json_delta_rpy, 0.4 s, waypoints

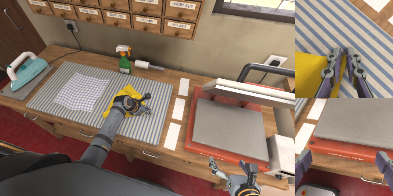R 324 -238 969, 77 17 -61, 19 -98 -4, 106. L 518 131 847, 41 -41 -82, -71 -70 -1, 10. Camera 119 20 1589, 54 16 -83, 29 -96 0

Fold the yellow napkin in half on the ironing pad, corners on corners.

{"right": {"position": {"x": 0.1, "y": -0.4, "z": -0.1}}, "left": {"position": {"x": 2.8, "y": 3.6, "z": -2.3}, "rotation": {"roll": -0.1, "pitch": 0.3, "yaw": 0.2}, "grip": 0.00}}
